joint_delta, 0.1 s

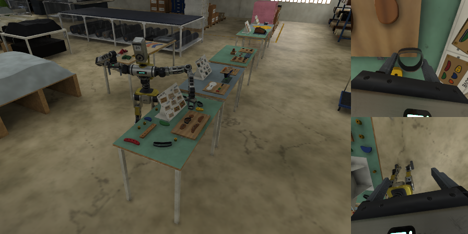R joints 128 47 -85 102 -55 115 -117, 348 -205 450, 0 0 -100, 0 -100 0, 110. L joints 56 107 -89 95 -82 57 -44, 225 592 69, 0 0 -100, -49 -87 0, 64. Torso joints 487. Base. Camera 2352 762 1313, -83 -14 -54, -17 99 1

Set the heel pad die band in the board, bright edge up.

R500500500499500501500500 L505446537448494541768490 B500500500
